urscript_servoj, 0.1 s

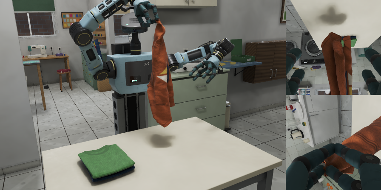R joints 145 30 -82 86 -82 96 61, 454 -90 569, 75 12 -65, -66 7 -75, 0, tips 19 -3 131, 19 7 132, -19 -5 128, -19 -20 129. L joints 136 70 -123 105 -31 71 24, 440 183 293, 2 -75 -66, 100 -3 6, 93, tips 19 54 131, 19 -55 131, -19 -55 131, -19 55 131. Torso joints 633. Base. Camera 1395 -575 548, -87 40 -27, 42 90 -4
servoj([2.5383, 0.5299, -1.4328, 1.5036, -1.4281, 1.6679, 1.0694]) # right
rq_move(255) # right
set_thumb([0.019, -0.003, 0.131]) # right
set_index([0.019, 0.007, 0.132]) # right
set_middle([-0.019, -0.005, 0.128]) # right
set_ring([-0.019, -0.020, 0.129]) # right
servoj([2.3675, 1.2138, -2.1394, 1.8290, -0.5424, 1.2313, 0.4159]) # left
rq_move(42) # left
set_thumb([0.019, 0.054, 0.131]) # left
set_index([0.019, -0.055, 0.131]) # left
set_middle([-0.019, -0.055, 0.131]) # left
set_ring([-0.019, 0.055, 0.131]) # left
set_torso([0.633])
set_base([0.000, 0.000, 0.0000])

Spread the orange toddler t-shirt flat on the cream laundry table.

servoj([2.5396, 0.5076, -1.4527, 1.4871, -1.4483, 1.6764, 1.1105]) # right
set_thumb([0.019, 0.026, 0.111]) # right
set_index([0.019, -0.033, 0.100]) # right
set_middle([-0.019, -0.034, 0.102]) # right
set_ring([-0.019, 0.015, 0.110]) # right
servoj([2.3906, 1.1942, -2.1051, 1.8705, -0.6137, 1.1993, 0.3474]) # left
rq_move(86) # left
set_thumb([0.019, 0.043, 0.131]) # left
set_index([0.019, -0.044, 0.131]) # left
set_middle([-0.019, -0.044, 0.131]) # left
set_ring([-0.019, 0.044, 0.131]) # left
set_base([0.000, 0.000, 0.0001])
